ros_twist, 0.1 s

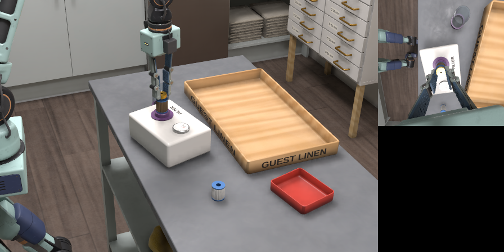R 493 83 169, 0 -1 -100, 89 46 0, 25. Base. Camera 191 -1383 974, 21 82 -53, 97 -25 0

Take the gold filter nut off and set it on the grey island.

twist: {linear: {x: 0.000, y: 0.002, z: 0.003}, angular: {x: 0.02, y: 0.00, z: 2.10}}
gripper: {position: 0.000}
cmd_vel: {linear: {x: 0.000, y: 0.000}, angular: {z: 0.00}}
